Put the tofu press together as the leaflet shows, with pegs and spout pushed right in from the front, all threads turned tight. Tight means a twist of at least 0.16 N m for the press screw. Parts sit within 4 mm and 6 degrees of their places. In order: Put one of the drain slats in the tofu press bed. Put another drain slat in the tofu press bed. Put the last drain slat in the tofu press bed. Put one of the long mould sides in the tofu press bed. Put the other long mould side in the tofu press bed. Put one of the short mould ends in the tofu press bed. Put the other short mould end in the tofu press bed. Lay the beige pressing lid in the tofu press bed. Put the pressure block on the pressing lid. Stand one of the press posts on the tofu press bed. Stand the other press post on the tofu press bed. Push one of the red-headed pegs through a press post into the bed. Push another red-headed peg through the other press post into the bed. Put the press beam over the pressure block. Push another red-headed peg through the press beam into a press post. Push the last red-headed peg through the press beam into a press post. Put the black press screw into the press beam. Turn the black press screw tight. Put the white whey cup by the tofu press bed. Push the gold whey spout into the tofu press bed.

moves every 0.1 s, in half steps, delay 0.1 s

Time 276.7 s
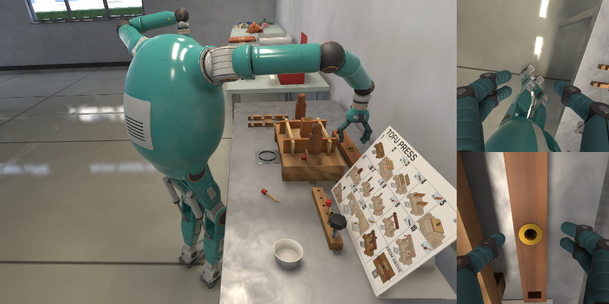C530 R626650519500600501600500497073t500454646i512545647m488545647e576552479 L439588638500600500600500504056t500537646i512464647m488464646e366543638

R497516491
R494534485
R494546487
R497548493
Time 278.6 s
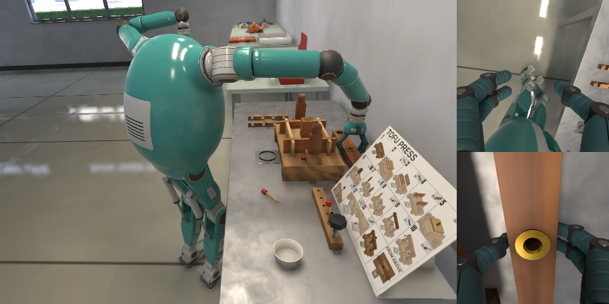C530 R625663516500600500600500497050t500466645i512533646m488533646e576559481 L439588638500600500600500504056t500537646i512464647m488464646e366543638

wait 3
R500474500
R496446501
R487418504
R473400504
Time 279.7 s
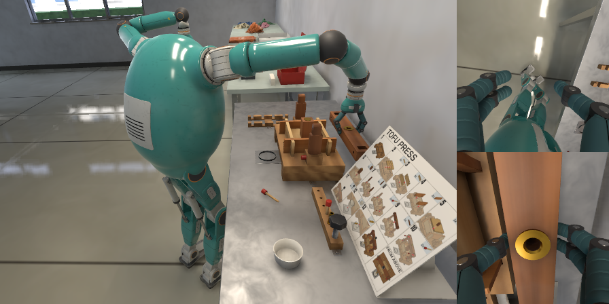C530 R617632517501600500600499497050t500466645i512533646m488533646e571538466 L439588638500600500600500504056t500537646i512464647m488464646e366543638

R453400504500498502500e476464460
R448402506e476474460
R438410506e478476462
R430414509
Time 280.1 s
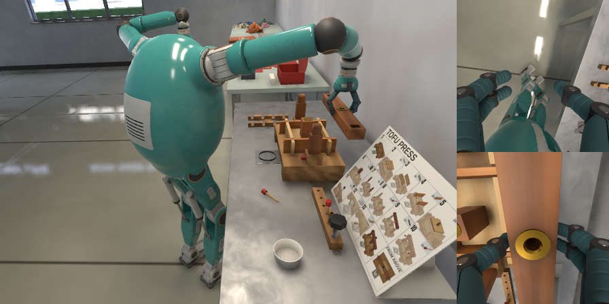C530 R606611518501600500600499497050t500466645i512533646m488533646e565532457 L439588638500600500600500504056t500537646i512464647m488464646e366543638

R419424509
R415440510
R411462510
R413484510
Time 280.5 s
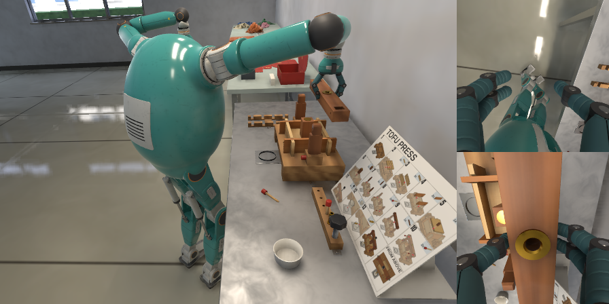C530 R588596521501600500600499497050t500466645i512533646m488533646e561529450 L439588638500600500600500504056t500537646i512464647m488464646e366543638

R440512506
R469528505
R489522502
hold
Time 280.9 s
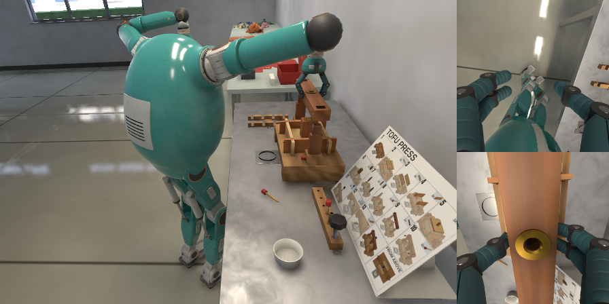C530 R577600522500600500600500497050t500466645i512533646m488533646e560530449 L439588638500600500600500504056t500537646i512464647m488464646e366543638

R498498500
hold
R500498500
R500502500
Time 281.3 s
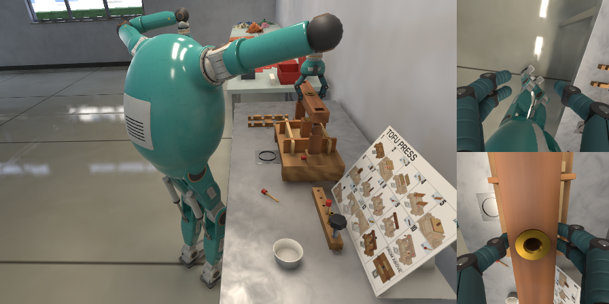C530 R577600522500600500600500497050t500466645i512533646m488533646e560530449 L439588638500600500600500504056t500537646i512464647m488464646e366543638

R498506498
R497508495
R497508495
R498508498
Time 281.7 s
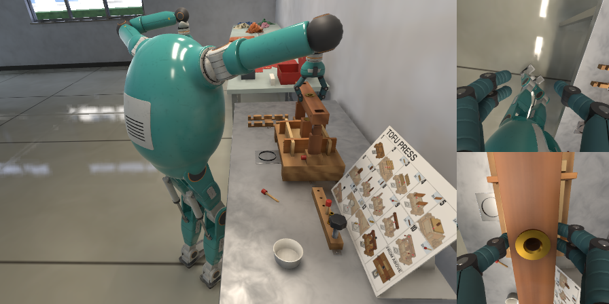C530 R576602521500600500600500497050t500466645i512533646m488533646e560530449 L439588638500600500600500504056t500537646i512464647m488464646e366543638

R500508500
R500508502
R500508500
R500508500
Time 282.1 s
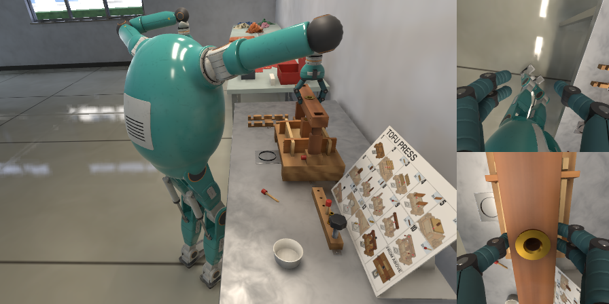C530 R576605521500600500600500497050t500466645i512533646m488533646e561531449 L439588638500600500600500504056t500537646i512464647m488464646e366543638

R500508500
R500508500
R500508500
R500508500
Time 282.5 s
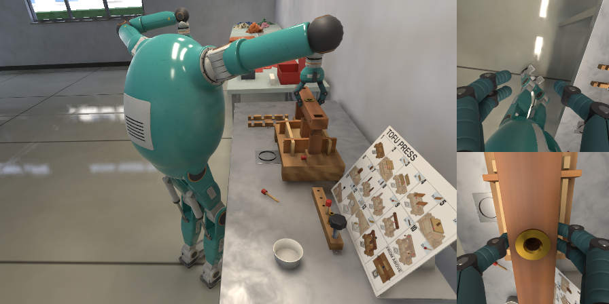C530 R576607521500600500600500497050t500466645i512533646m488533646e561531450 L439588638500600500600500504056t500537646i512464647m488464646e366543638

R500508500
R500508502
R500508502
R500508500
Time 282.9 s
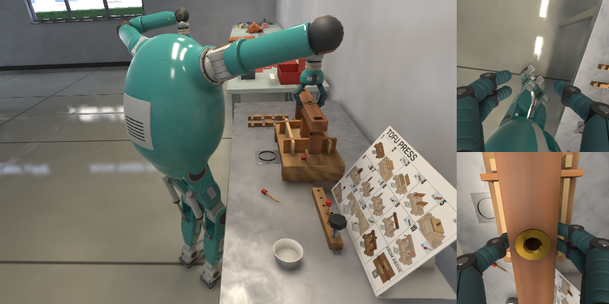C530 R576609521500600500600500497050t500466645i512533646m488533646e562531450 L439588638500600500600500504056t500537646i512464647m488464646e366543638

R498508498
R498508500
R500508500
R500508502
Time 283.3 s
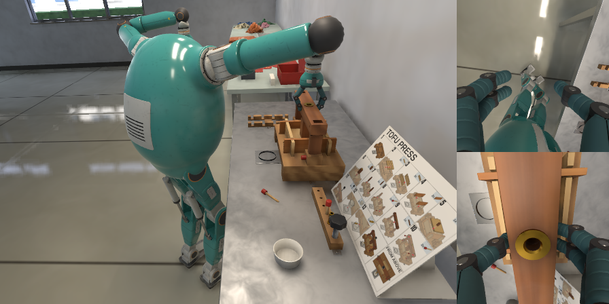C530 R576612521500600500600500497050t500466645i512533646m488533646e562532451 L439588638500600500600500504056t500537646i512464647m488464646e366543638

R500508500
R500508500
hold
hold
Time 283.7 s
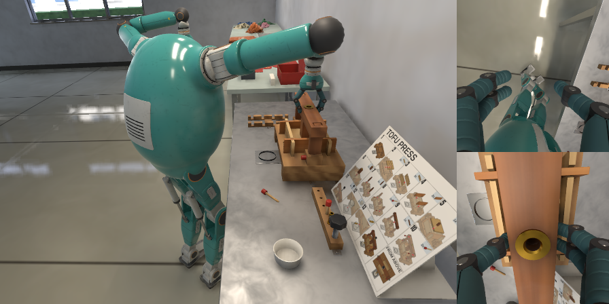C530 R576614521500600500600500497050t500466645i512533646m488533646e562532451 L439588638500600500600500504056t500537646i512464647m488464646e366543638

hold
R500502500t500514497i500489498m500489498
Rt500501500i500499500m500499500
R500500500t500499500i500501500m500501500
Rt500498500i500502500m500502500
Rt500497500i500503500m500503500
Rt500493500i500507500m500507500
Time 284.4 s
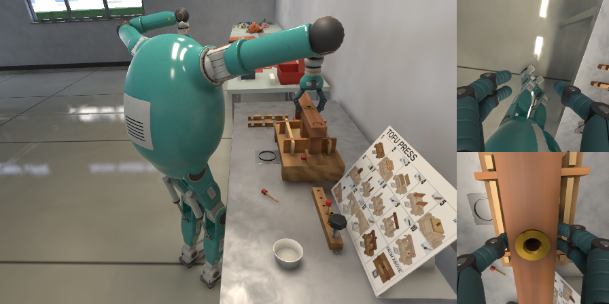C530 R576614521500600500600500497056t500463645i512536646m488536646e562532451 L439588638500600500600500504056t500537646i512464647m488464646e366543638

hold
hold
R500482500
R500462500t500505500i500495500m500495500
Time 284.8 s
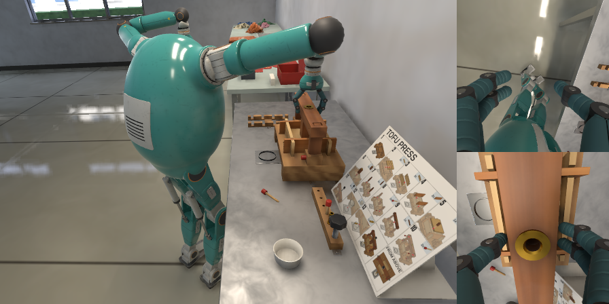C530 R576613521500600500600500497067t500457645i512542646m488542646e562532451 L439588638500600500600500504056t500537646i512464647m488464646e366543638

R500442500t500512500i500488500m500488500
R500430500t500512500i500488500m500488500
R500438500i500493500m500493500
R500454500t500506499i500495499m500495499
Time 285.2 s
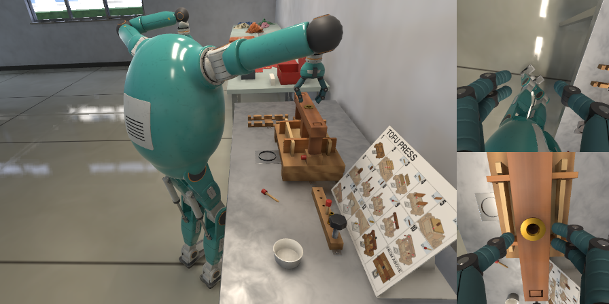C530 R576599521500600500600500497045t500469645i512531647m488531646e560530448 L439588638500600500600500504056t500537646i512464647m488464646e366543638

R500476500t500503500i500497500m500497500
Rt500506499i500496499m500496499
R500500500t500513497i500490498m500490498
Rt500502500i500499500m500499500
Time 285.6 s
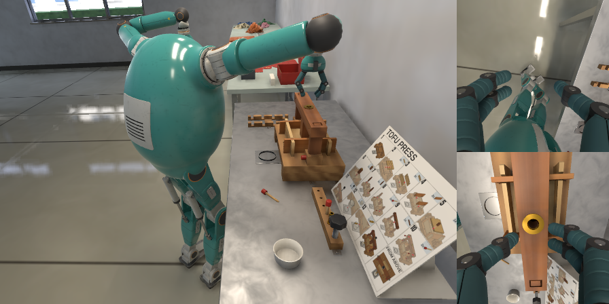C530 R576596521500600500600500497031t500477644i512525645m488525645e560530448 L439588638500600500600500504056t500537646i512464647m488464646e366543638

Rt500496501i500501501m500501501 B500500499
B499501493
B498502480
B497503466
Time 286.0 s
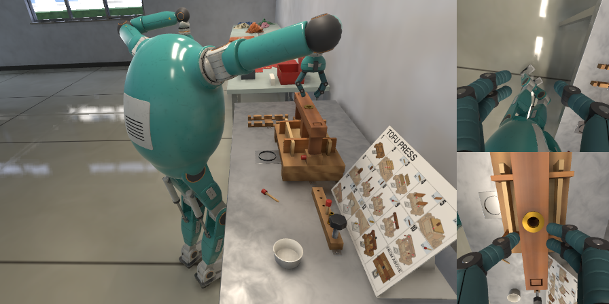C530 R576596518500600500600500494035t500473645i512526646m488526646e557530445 L442588638500600500600500501056t500537646i512464647m488464646e368543640

B496504453
B495504444
B494505435
R500500498 B494506430
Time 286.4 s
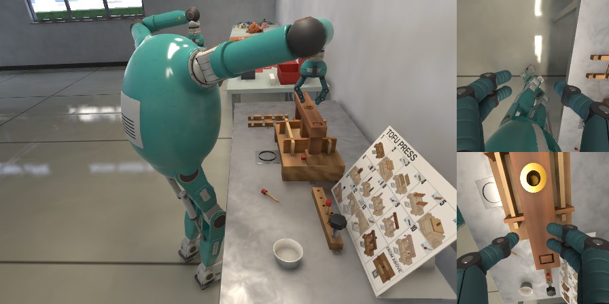C530 R570596496500600500597500478036t500473645i512526646m488526646e539530428 L458588637500600500599500485056t500537646i512464647m488464646e386543652

B494507427
B494506427
B494506430
B494505437
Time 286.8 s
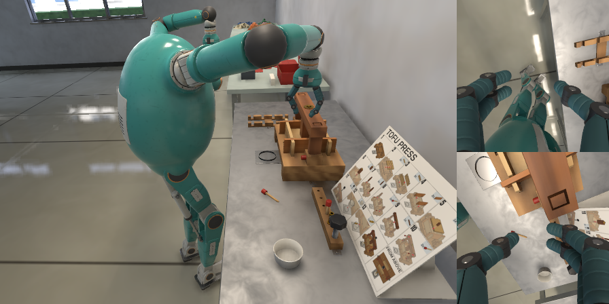C530 R557596470500600500590500457036t500473645i512526646m488526646e512530410 L478588632500600500593500463056t500537646i512464647m488464646e411543662

B495504446
B496504457
B497503469
B498501483
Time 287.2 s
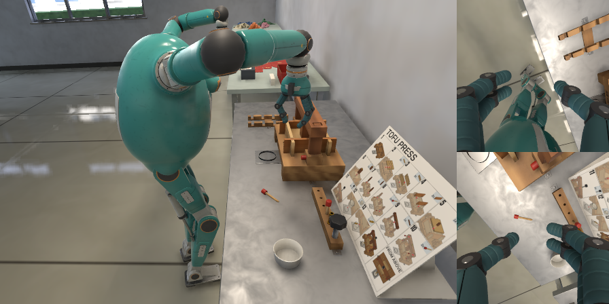C530 R545596455500600500583500445036t500473645i512526646m488526646e492530402 L490588627500600500587500451056t500537646i512464647m488464646e428543666

hold
hold
hold
hold
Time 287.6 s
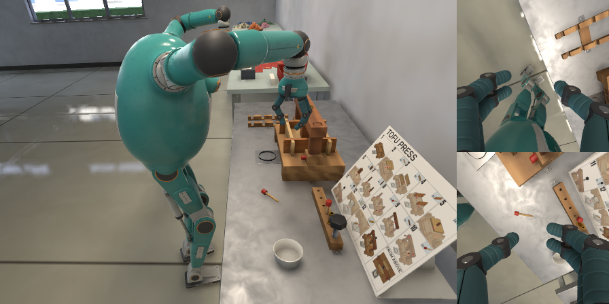C530 R545596454500600500583500444036t500473645i512526646m488526646e491530401 L491588626500600500587500450056t500537646i512464647m488464646e429543666

hold
hold
R508510491494490499500
R517524481487480496500
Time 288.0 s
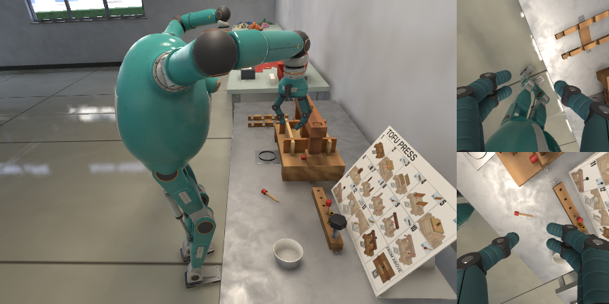C530 R545597454501600499585499447036t500473645i512526646m488526646e492530402 L491588626500600500587500450056t500537646i512464647m488464646e429543666

R525536470481470493500
R531544463475462492500
R533550459473460491500
R535552457471458493500
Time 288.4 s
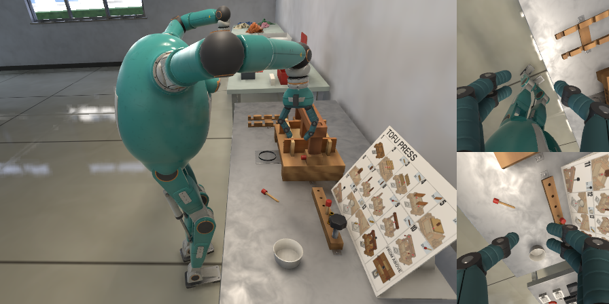C530 R552606445508598482595487472036t500473645i512526646m488526646e496531403 L491588626500600500587500450056t500537646i512464647m488464646e429543666

R536552455468458495500
R535552457468458497500
R535552457468460499500
R535552457465460502500
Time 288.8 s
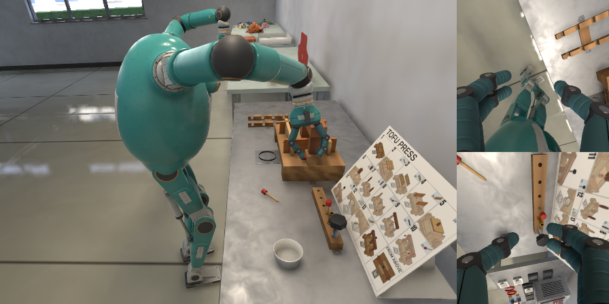C530 R560618435518591463598483507036t500473645i512526646m488526646e502535406 L491588626500600500587500450056t500537646i512464647m488464646e429543666

R535552457465462504500
R535552457464464506500e540520525
R531556459464466506500e540520527
R528556464469470505500
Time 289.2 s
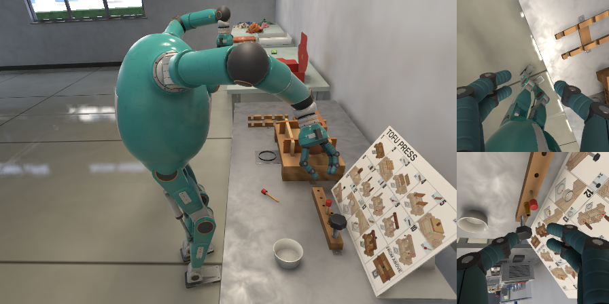C530 R568629425527580446592494538036t500473645i512526646m488526646e511539411 L491588626500600500587500450056t500537646i512464647m488464646e429543666

R518554477481482503500
R508546489492492501500
R503526496
hold
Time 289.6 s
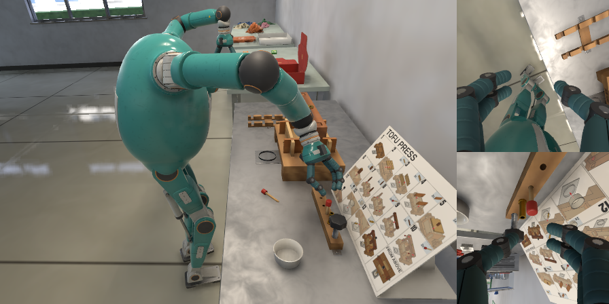C530 R570638422531575441589500546036t500473645i512526646m488526646e515544414 L491588626500600500587500450056t500537646i512464647m488464646e429543666

hold
hold
R498518502
R496536501
R498544500500500502500
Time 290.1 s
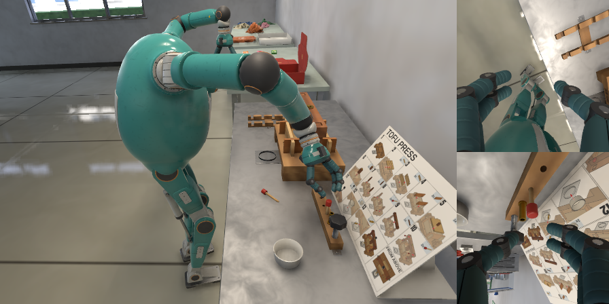C530 R570641422531575441589500546036t500473645i512526646m488526646e517546415 L491588626500600500587500450056t500537646i512464647m488464646e429543666

R500544500
R500536500
R500526500
R500514500
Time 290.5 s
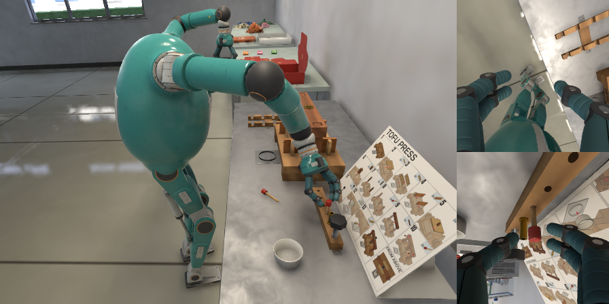C530 R570650422530575441589501546036t500473645i512526646m488526646e519551417 L491588626500600500587500450056t500537646i512464647m488464646e429543666

hold
hold
Rt500503500i500496500m500497500
Rt500511500i500489500m500489500
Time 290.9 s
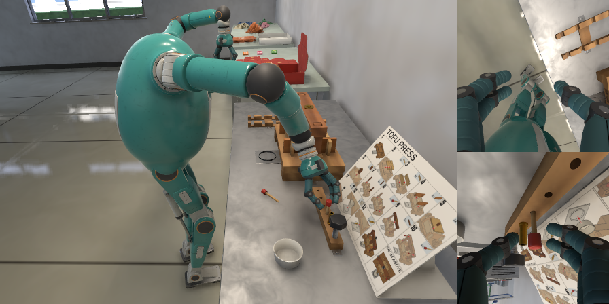C530 R570651422530575441589500546035t500473645i512525646m488525646e519551417 L491588626500600500587500450056t500537646i512464647m488464646e429543666

Ri500489500m500489500
Rt500511500i500488500m500488500
Rt500502500i500498500m500498500
Rt500504499i500496499m500497499
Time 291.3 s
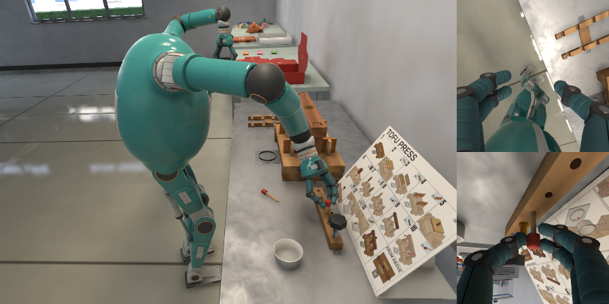C530 R570651422530575441589500546012t500484645i512513647m488515647e519551417 L491588626500600500587500450056t500537646i512464647m488464646e429543666

Rt500504498m500497498
Rt500505499i500496499m500495499
Rt500504499m500495499
hold
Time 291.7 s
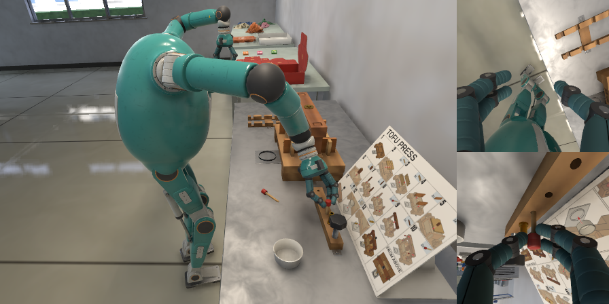C530 R570651422530575441589500546010t500486645i512511646m488514647e519551417 L491588626500600500587500450056t500537646i512464647m488464646e429543666

Ri500499500
R500496500t500503499i500500499m500496499
R500482500i500500499
R500466500
R500454500e488470490
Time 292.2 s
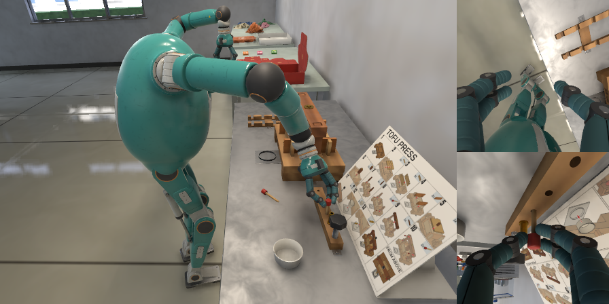C530 R570648422530575441589500546010t500486645i512512645m488514647e518549416 L491588626500600500587500450056t500537646i512464647m488464646e429543666

R501446504500496500500e487466492
R508432515493486503500
R516416527487476504500
R522412540483466505500
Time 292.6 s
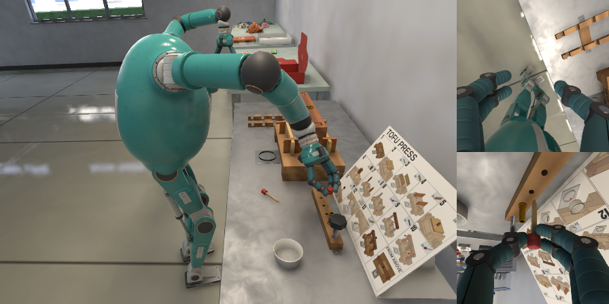C530 R571634424533574441585503552010t500486645i512512645m488514647e515542414 L491588626500600500587500450056t500537646i512464647m488464646e429543666

R524412549481458507500
R524414553479456507500
R525416555479456507500e498466510
R525420559476454508500e502466514
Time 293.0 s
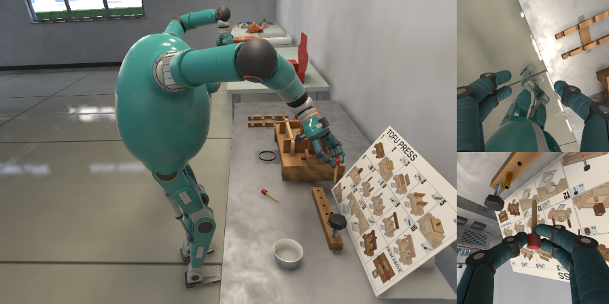C530 R577615435548567444565516575010t500486645i512512645m488514647e514535415 L491588626500600500587500450056t500537646i512464647m488464646e429543666

R524424565475450506500e503470517
R521434570475450506500
R520442576473450504500i500500501m500495498
R517446580473450502500
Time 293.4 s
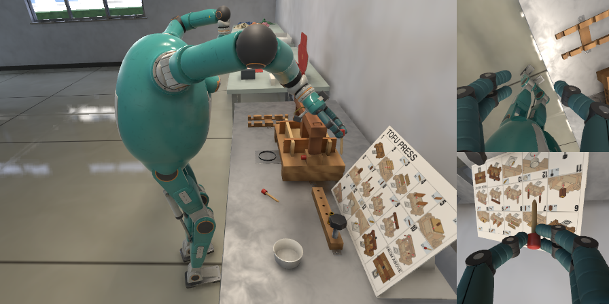C530 R582599450564560453533535588010t500486645i512512645m488514647e515529419 L491588626500600500587500450056t500537646i512464647m488464646e429543666

R512450585471450501500
R508454588472450499500
R503456592472450497500e513476531
R499456591472452495500e513474533
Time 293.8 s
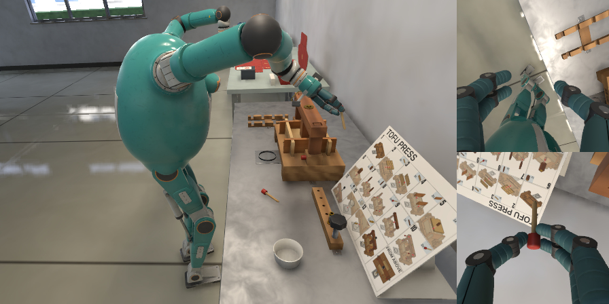C530 R585588470579552468499554584010t500486645i512512646m488514647e518524425 L491588626500600500587500450056t500537646i512464647m488464646e429543666

R495456592473452493500i500498499e511474532
R489462591473454491500e511478530
R485458593475456490500e510478536
R481460592476458488500i500499500e510476536
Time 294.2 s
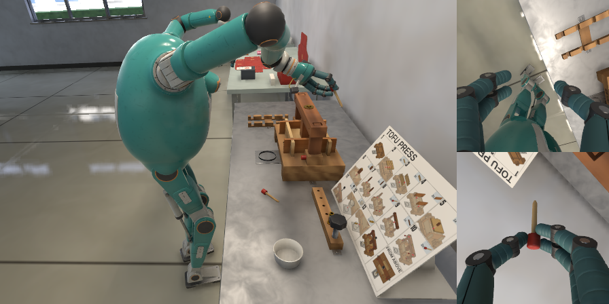C530 R583578491589543488475571566010t500486645i512511646m488514647e521519432 L491587626500600500587500450056t500537646i512464647m488464646e429543666

R477462591476460486500e510476538
R471464590478460486500e508480538
R465462589478460484500e504476537
R461470589479462482500e509480544
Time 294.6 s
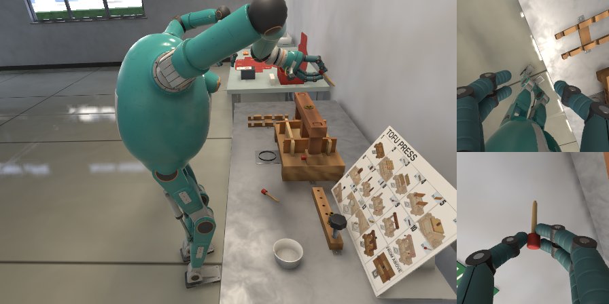C530 R578569512594533510466584543010t500485645i512511646m488514647e522514441 L491588626500600500587500450056t500537646i512464647m488464646e429543666

R457474588481464479500e510482550
R451492585483466479500
R448506583484468477500
R451540573486470477500
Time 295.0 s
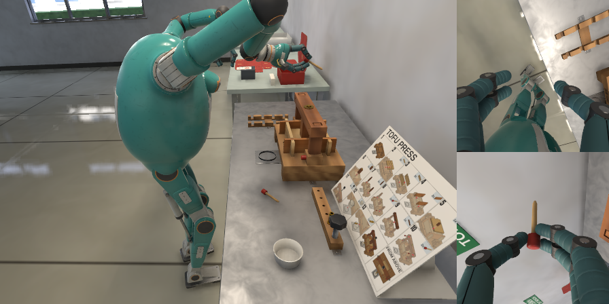C530 R568565532593522531471594521010t500485645i512511646m488514647e526512454 L491587626500600500587500450056t500537646i512464647m488464646e429543666

R455564561489474480500
R459578552491480482500e538556589
R462584546493482483500e533566593
R463590540494484485500e528580586
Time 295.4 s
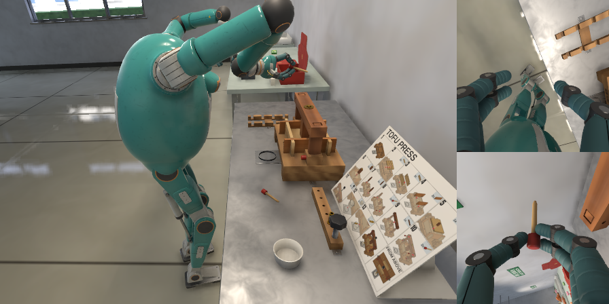C530 R558579546588511546483598508010t500485645i512511646m488514647e534524473 L491588626500600500587500450056t500537646i512464647m488464646e429543666

R466596535494486485500e521590581
R468594533494488485500e514596573
R468594533494488487500e511612544
R470590532496488489500e511626510
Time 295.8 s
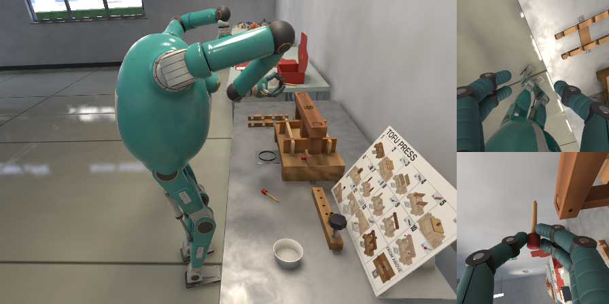C530 R550600554584503555494600502010t500485645i512511646m488514647e538546488 L491588626500600500587500450056t500537646i512464647m488464646e429543666

R479578527498490489500e504616488
R504556515497492491500t500504499m500495498e502580476
R521530508e503540468
R520512503e502516478
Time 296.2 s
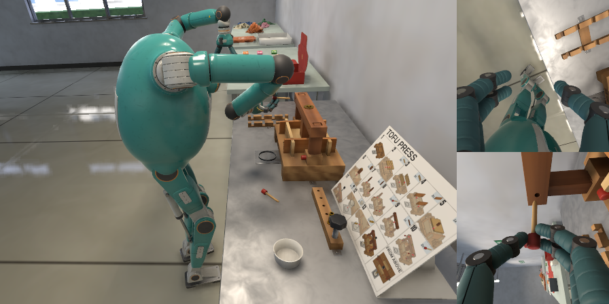C530 R547614559580499560502600500010t500485645i512511646m488514646e539564484 L491588626500600500587500450056t500537646i512464647m488464646e429543666

hold
hold
Rt500505498
hold
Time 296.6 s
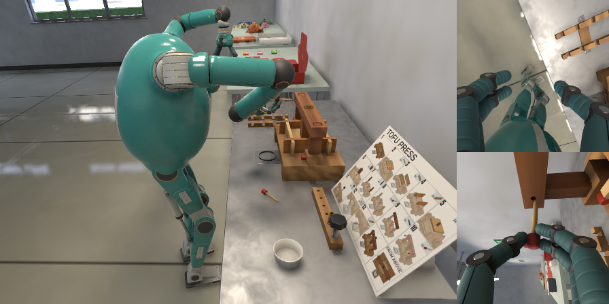C530 R549615559580499560502600500010t500486645i512511646m488514646e539565483 L491588626500600500587500450056t500537646i512464647m488464646e429543666

R504502503499500496500
R507502505499502492500e498516500
R509502508499504492500e498524498
R509502506499504492500e498522500
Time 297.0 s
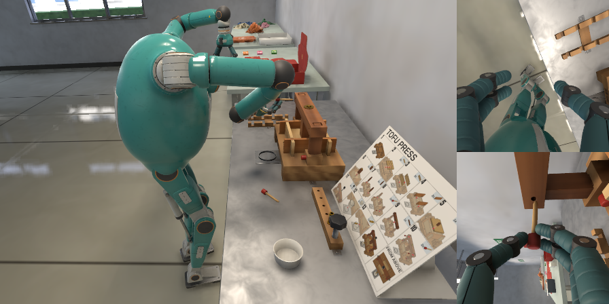C530 R550615560580496560505600500010t500486645i512511646m488514646e539568483 L491588626500600500587500450056t500537646i512464647m488464646e429543666

R509504506499502492500e496518499
R508502503
R508500501
R506502499500502500500
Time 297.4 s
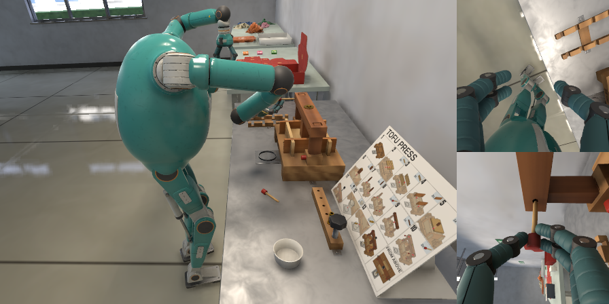C530 R552616561581493558510600499010t500486645i512511646m488514646e538570482 L491587626500600500587500450056t500537646i512464647m488464646e429543666

R506500499
R506500501
R506500501
R508500499
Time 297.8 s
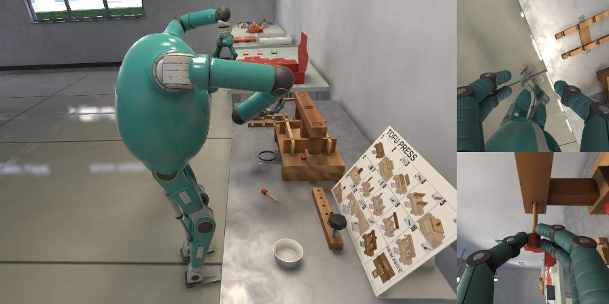C530 R553616561581493558510600499010t500486645i512511646m488514646e538570482 L491588626500600500587500450056t500537646i512464647m488464646e429543666

R511500498
R510500500
R510500500
R512498500
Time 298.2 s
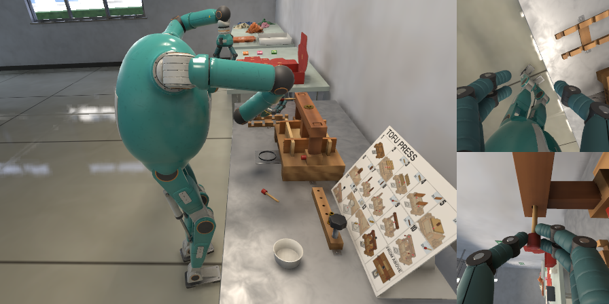C530 R555616561581493558510600499010t500486645i512511646m488514646e539569481 L491588626500600500587500450056t500537646i512464647m488464646e429543666

R512500500
R512500500
R510500500
R510500500
